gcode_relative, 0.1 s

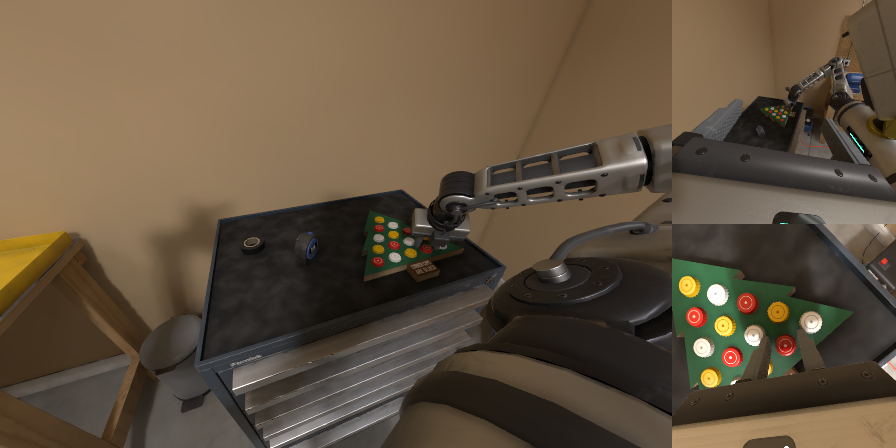R 280 -534 36, 26 -35 -90, -80 -60 0, 37. L 352 99 470, -9 -98 -18, -96 13 -25, 110. Base. Head -42 34. Camera 106 -59 402, 61 -55 -56, -67 -74 0

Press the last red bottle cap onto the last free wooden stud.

T1 G91 G1 X0.4 Y0.2 Z0.7 A0.0 B0.0 C0.0 S44.1
